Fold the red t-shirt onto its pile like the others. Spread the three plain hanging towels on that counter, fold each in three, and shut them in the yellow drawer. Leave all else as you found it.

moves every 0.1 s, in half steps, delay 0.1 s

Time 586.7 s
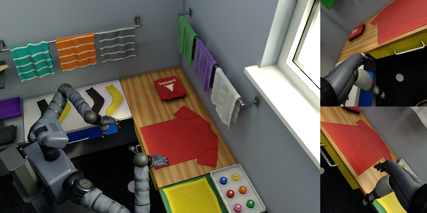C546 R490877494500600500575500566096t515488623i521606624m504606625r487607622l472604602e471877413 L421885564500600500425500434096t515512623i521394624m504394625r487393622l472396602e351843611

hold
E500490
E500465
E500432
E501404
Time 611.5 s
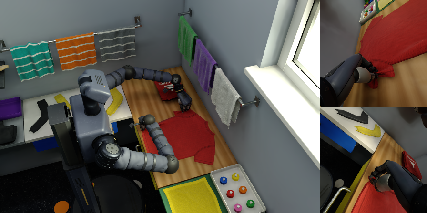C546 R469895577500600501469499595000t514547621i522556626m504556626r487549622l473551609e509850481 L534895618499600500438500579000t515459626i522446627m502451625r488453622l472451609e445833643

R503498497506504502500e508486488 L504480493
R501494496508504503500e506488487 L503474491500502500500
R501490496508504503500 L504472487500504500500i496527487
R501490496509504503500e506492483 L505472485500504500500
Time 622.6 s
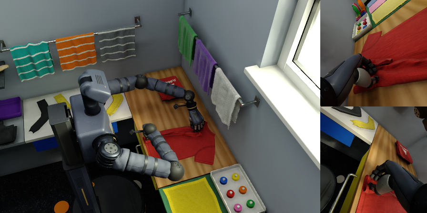C546 R476894559500600500485500599014t515532624i521561625m504561626r487562622l473564609e515839463 L550894575500600500453500588014t515468624i521439625m504439625r488438621l472436610e467834621

R510500472 L512500458
R509500473 L512500458
R507500473 L513498460
R510500472 L512500464e515492475
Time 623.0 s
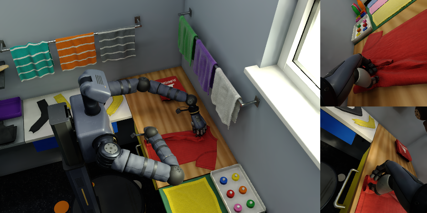C546 R477894553500600500485500599014t515532624i521561625m504561626r487562622l473564609e514838456 L553894566500600500453500588014t515468624i521439625m504439625r488438621l472436610e471834615

R510500472 L509500467
R507500473 L508500471
R508500475500502500500 L506498475500498500500
R512494477500506500500 L501494479500494500500
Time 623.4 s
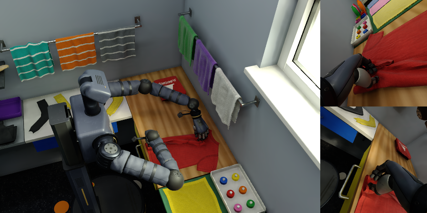C546 R479894547500600500485500599014t515532624i521561625m504561626r487562622l473564609e513836449 L555894558500600500453500588014t515468624i521439625m504439625r488438621l472436610e474833609

R514486477500510500500 L497488482500488500500
R520472479500514500500 L493478483500486500500
R524460479500516500500 L491466484500486500500
R528452480498516499500 L488460485500484500500
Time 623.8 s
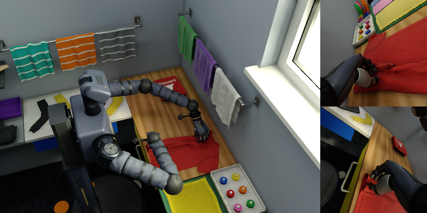C546 R483890542500600501493499600014t515532624i521561625m504561626r487562622l473564609e512834442 L555891554500600500446500584014t515468624i521439625m504439625r488438621l472436610e474832610

R527450482498514499500 L485460487500484500500
R518468489500508500500e499472485 L491474491
L496492499500498500500
L500500500
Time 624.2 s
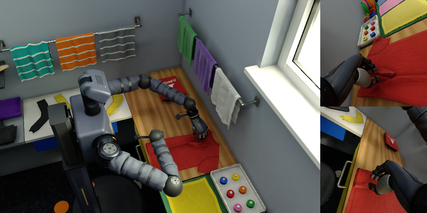C546 R488881538500600500503500600014t515532624i521561625m504561626r487562622l473564609e511827437 L552884551500600500438500578014t515468624i521439625m504439625r488438621l472436610e473826614

hold
hold
hold
hold
R497506509 L505504516
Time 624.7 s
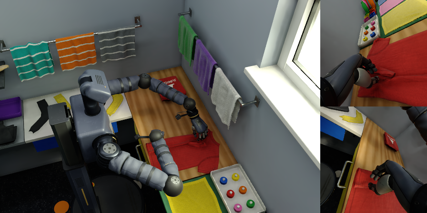C546 R488881538500600500502500600014t515532624i521561625m504561626r487562622l473564609e511827437 L552884551500600500438500578014t515468624i521439625m504439625r488438621l472436610e473826614

R494512519500498500500 L510506533500504500500
R492516525500494500500 L513510542500506500500
R491518527500494500500 L513514544498506499500
R490522524500494500500 L513516542498506499500
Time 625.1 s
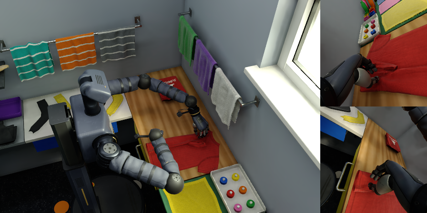C546 R487884542500600500500500600014t515532624i521561625m504561626r487562622l473564609e512829441 L554885558500600500440500580014t515468624i521439625m504439625r488438621l472436610e472828615

R490524522500492500500 L513516536500508500500
R494524517500494500500 L508520526
R497524509500496500500 L507522517500504500500
R496524505 L505520510e505504491
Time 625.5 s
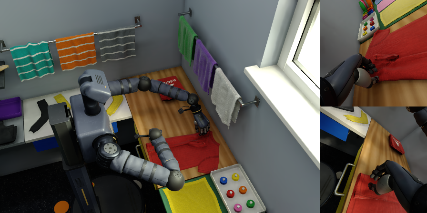C546 R485889547500600500495500600014t515532624i521561625m504561626r487562622l473564609e513832447 L557890566500600499444500583014t515468624i521439625m504439625r488438621l472436610e472831614

R499522504 L504520506
R499520502 L503518503
R499516502 L502516501
R499510502 L500508500
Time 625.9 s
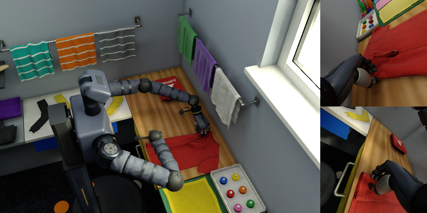C546 R485894547500600500494500600014t515532624i521561625m504561626r487562622l473564609e513835448 L558894567500600499445500583014t515468624i521439625m504439625r488438621l472436610e473833612

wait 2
Rm500501500
R500500500t500501501
L499500502
R498500506 L497500508
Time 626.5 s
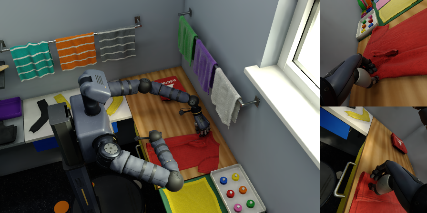C546 R485895548500600500494500600014t515532624i521561625m504561625r487562622l473564609e513836448 L558894567500600499445501583014t515468624i521439625m504439625r488438621l472436610e472833611

R496500513 L495500515
R494500517 L493500521
R496500520 L493500527
R494500523t501500499 L492500529
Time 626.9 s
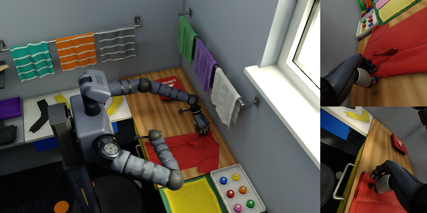C546 R484895550500600500494500600014t515532625i521561625m504561625r487562622l473564609e513837451 L557894570500600499445500583014t515468624i521439625m504439625r488438621l472436610e471834614

R492500525 L490500530
R491500527 L489502532
R493500527 L489502534
R491500527 L490500535
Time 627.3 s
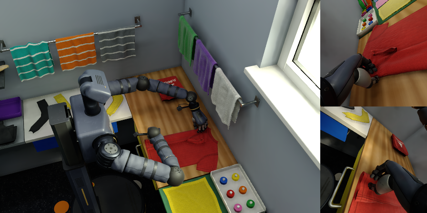C546 R483895555500600500494500600014t515532624i521561625m504561625r487562622l473564609e514838457 L555894576500600499445501583014t515468624i521439625m504439625r488438621l472436610e469834618

R491500527 L490500535
R494500525t500501500 L489500532
R494500525500500500500 L490500530
R492500523 L490500528e491492516
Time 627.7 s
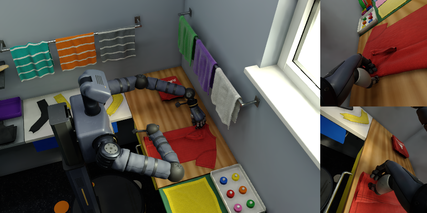C546 R481895561500600500494500600014t515532624i521561625m504561625r487562622l473564609e515839463 L553894584500600499445501583014t515468624i521439625m504439625r488438621l472436610e466835622

R493500521t499500500 L492500525
R494500517 L494500523
R496500513 L494502517
R497500508 L497500509
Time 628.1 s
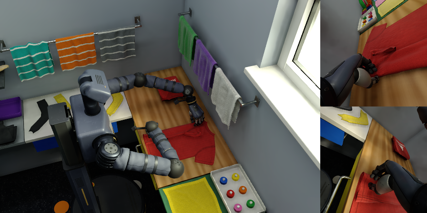C546 R479895566500600500495500600014t515532624i521561625m504561625r487562622l473564609e514840468 L551894590500600499445501583014t515468624i521439625m504439625r488438621l472436610e464834625

hold
L500500500
hold
hold
hold
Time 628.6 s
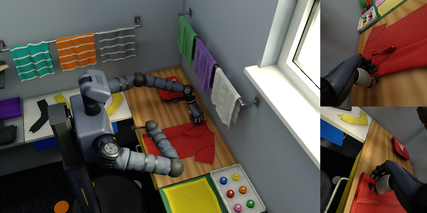C546 R479895567500600500495500600014t515532624i521561625m504561625r487562622l473564609e514840469 L550895591500600499445501583014t515468624i521439625m504439625r488438621l472436610e463834626

L500490500
L498482499497502497500
Rt501500500 L496478499495502496500
L494482494495500496500
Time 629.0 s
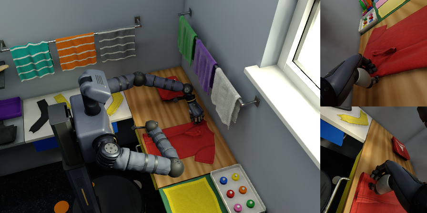C546 R479895567500600500495500600014t515532624i521561625m504561625r487562622l473564609e514840469 L550892591501600498445502584014t515468624i521439625m504439625r488438621l472436610e463833627

L491488478492500493500
L486496460488500492500
L485500451486500491500
L485502455486500491500
